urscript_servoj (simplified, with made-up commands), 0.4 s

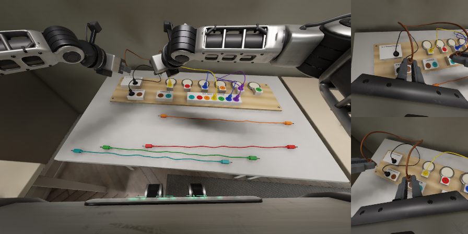R joints 90 19 -94 99 51 -60 62, 536 50 188, 61 35 -71, 50 -87 -1, 12. L joints 98 59 -104 110 64 -43 39, 549 196 185, 64 -30 -71, -42 -91 0, 12. Torso joints 383. Base. Head -1 55. Camera 112 0 465, 57 -1 -82, -1 -100 0
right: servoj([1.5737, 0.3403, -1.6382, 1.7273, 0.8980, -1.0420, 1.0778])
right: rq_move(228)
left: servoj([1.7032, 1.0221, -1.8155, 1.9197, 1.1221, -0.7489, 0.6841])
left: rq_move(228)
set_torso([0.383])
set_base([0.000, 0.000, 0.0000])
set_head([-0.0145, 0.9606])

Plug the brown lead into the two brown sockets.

right: servoj([1.4016, 0.2735, -1.7379, 1.6208, 0.6656, -0.9323, 1.1709])
right: rq_move(255)
left: servoj([1.4718, 0.9474, -1.8356, 1.8579, 0.7921, -0.6346, 0.8927])
left: rq_move(255)
set_base([0.000, 0.000, 0.0002])
